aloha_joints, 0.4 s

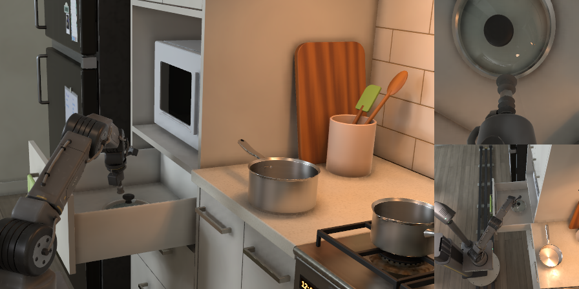R joints -42 50 21 66 -24 51 19, 454 531 90, 20 22 -96, 73 -68 0, 40. Torso joints 260. Base. Camera -126 -1318 796, 43 86 -27, 90 -44 4
[-0.736, 0.868, 0.372, 1.153, -0.412, 0.888, 0.338, 1.00, 0.260, 0.000, 0.000, 0.000]

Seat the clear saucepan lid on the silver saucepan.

[-0.762, 0.989, 0.352, 1.050, -0.425, 0.867, 0.328, 0.00, 0.260, 0.000, 0.000, 0.000]
